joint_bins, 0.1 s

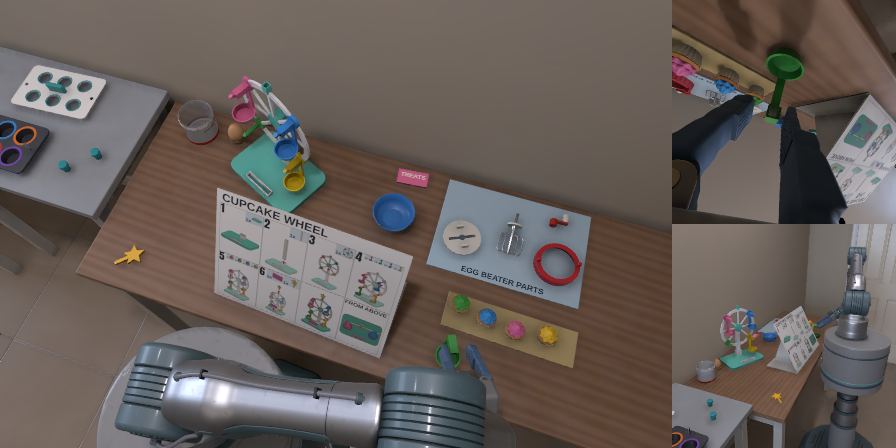R joints 78 54 110 -115 -57 18, 309 -394 91, 70 35 -62, -44 90 1, 38. Torso joints 248. Base. Camera 41 -287 1161, 39 19 -90, 37 -93 -3

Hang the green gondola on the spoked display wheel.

127 129 128 129 128 127 107 128 128 128 128
